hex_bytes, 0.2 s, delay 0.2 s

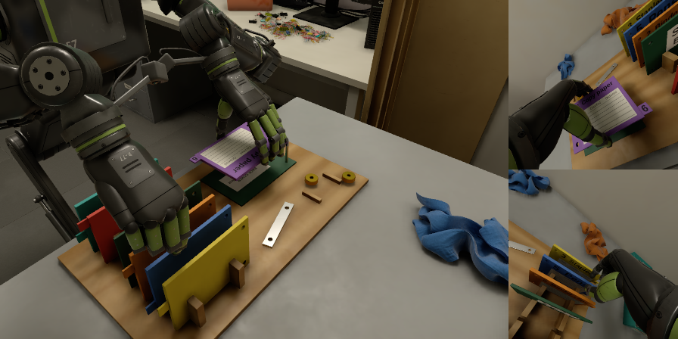R -114 379 320, 0 100 0, 76 0 -65, 7, tips 15 31 124, 15 63 125, 7 44 74, -10 40 66, -22 39 60. L -23 433 591, 1 100 -3, -74 3 67, 96, tips 18 12 123, 22 -104 123, 3 -103 124, -13 -112 119, -28 -110 99. Base. Camera 1314, -1 64 77, 100 1 0

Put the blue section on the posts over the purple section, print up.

7FE7FE844800800800ED98008008008008008008008008008008008008008008007B080980F80080080019F800800800800800800800800800800800800800800800800800800
